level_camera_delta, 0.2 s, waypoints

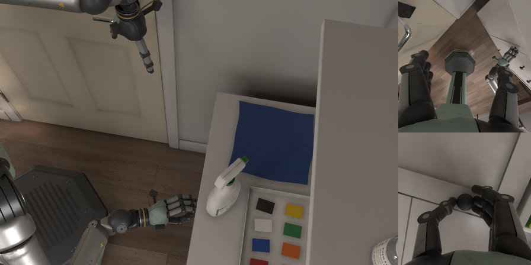R 14 1383 358, 97 14 19, 7 -93 35, 31, tips 0 -24 145, 23 22 147, 0 24 147, -23 21 146. L -151 977 704, 0 100 0, 58 0 -82, 126, tips 0 76 145, 23 -74 147, 0 -74 147, -23 -74 147. Camera 2060, 2 91 42, 100 -3 0

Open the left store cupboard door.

R501501499500500500499t500503499i500497500m500498499r500499500 L500500500500500500500
